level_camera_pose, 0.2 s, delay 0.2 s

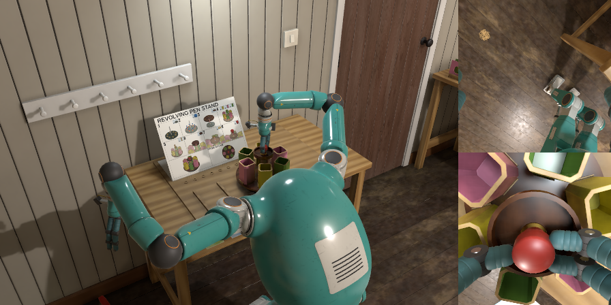R 118 1035 1597, -2 100 0, 20 0 98, 25, tips 0 -24 129, 12 20 130, -12 18 130. L -381 989 1054, 0 100 0, 32 0 95, 126, tips 0 75 145, 12 -74 147, -12 -74 147. Base. Camera 1998, -2 55 84, 100 3 0
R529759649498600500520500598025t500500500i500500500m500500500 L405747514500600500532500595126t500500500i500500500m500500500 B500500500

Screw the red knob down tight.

R529759649498600500588501547010t500507497i500495498m500496498
